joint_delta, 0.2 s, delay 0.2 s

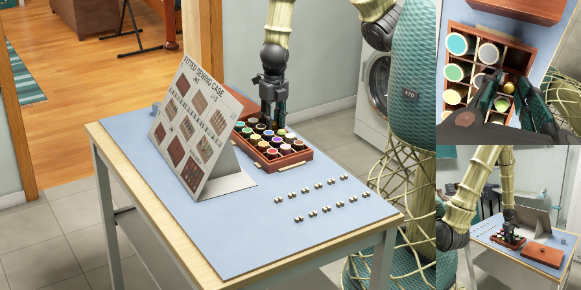R joints 155 14 -6 140 -38 -16 123, 477 -300 68, 0 0 -100, -99 14 0, 35. Torso joints 605. Base. Camera 1631 1027 1032, -49 -70 -51, -81 59 -3

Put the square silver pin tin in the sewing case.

R566557480477488411443500 T501 B500500500
